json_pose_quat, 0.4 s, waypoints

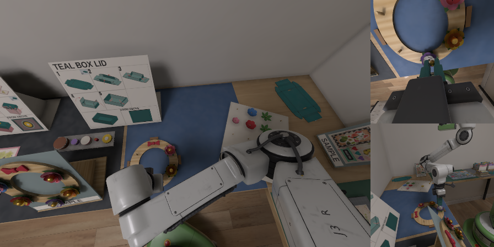R 427 319 61, 0 0 -100, 56 -83 0, 13. Base. Head 29 66. Camera 495 224 575, 36 20 -91, 48 -88 0
{"arm": {"position": [0.427, 0.319, 0.061], "rotation": [0.000, -0.955, -0.296, 0.001], "gripper": 0.013}, "base": [0.000, 0.000, 0.000], "head": [0.498, 1.148]}

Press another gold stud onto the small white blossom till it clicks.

{"arm": {"position": [0.418, 0.326, 0.049], "rotation": [0.000, -0.950, -0.312, 0.001], "gripper": 0.000}}
